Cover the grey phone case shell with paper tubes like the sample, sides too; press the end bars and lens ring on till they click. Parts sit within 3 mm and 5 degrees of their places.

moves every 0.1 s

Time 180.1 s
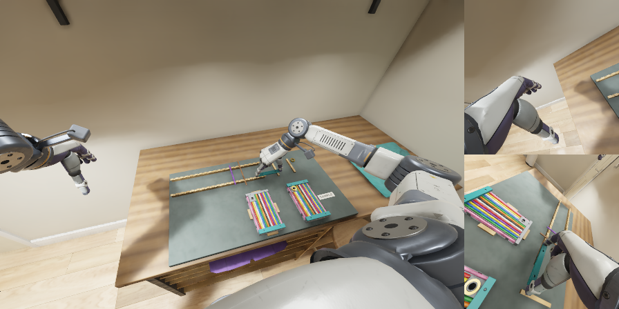C545 R535639358503600501404503473065t515492624i515598625m506545562r490542556l478542551e611580308 L402588317500600500544500410096t515512623i521394624m504394625r487393622l472396602e365552226

R468501463
R469502464
R474506471
R484510482
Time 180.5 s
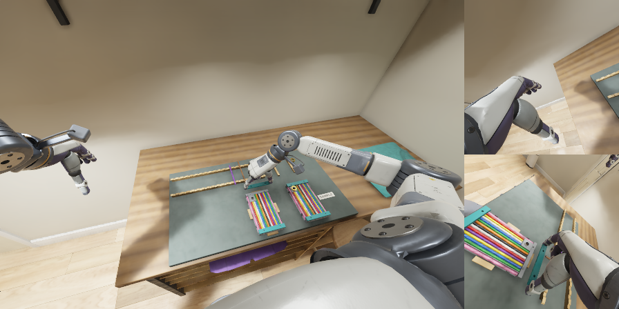C545 R524640344502600501404502473065t515492624i515598625m506545563r490542556l478542551e611582307 L402588317500600500544500410096t515512623i521394624m504394625r487393622l472396602e366552227

R493509492
hold
R500501500
hold
hold
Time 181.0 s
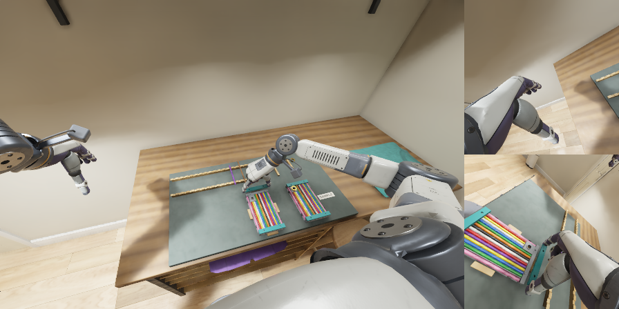C545 R523642343502600501404502473065t515492624i515598625m506545563r490542556l478542551e611583307 L402588317500600500544500410096t515512623i521394624m504394625r487393622l472396602e365552226

R501502496
R502503493500500499500
R503504493
R502504495
